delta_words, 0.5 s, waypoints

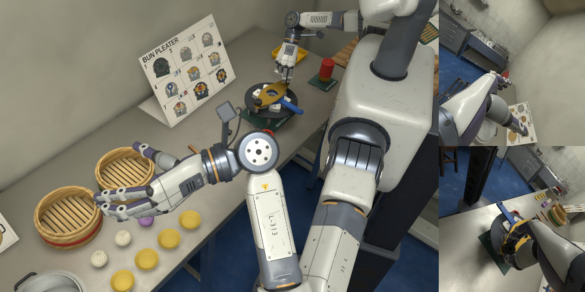R 321 1088 1376, 0 100 0, -29 0 -96, 22, tips 14 26 124, 24 63 125, 7 64 126, -10 41 62, -21 40 56. L -137 554 440, -90 22 37, 37 -4 93, 96, tips 15 12 123, 21 -106 124, 4 -106 125, -13 -107 122, -28 -104 102. Base. Camera 1220, 3 74 67, 100 -4 0

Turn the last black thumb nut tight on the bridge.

R left 1 away 1 cw 32 close 15t502514496i499494498m499492497r499500496l500501496 L right 0 tipaway 0 B500500500
